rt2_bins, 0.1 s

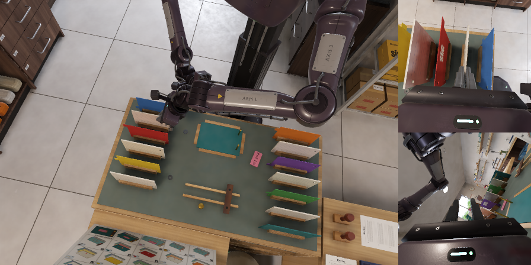R 320 79 156, 23 90 37, 44 25 -87, 26. L 491 -34 106, 25 -43 -87, -87 -49 0, 3. Base. Camera 770 323 988, -34 -22 -91, -65 76 6

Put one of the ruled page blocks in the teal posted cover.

0 128 128 128 128 128 128 194 128 128 132 128 128 128 255 128 128 128
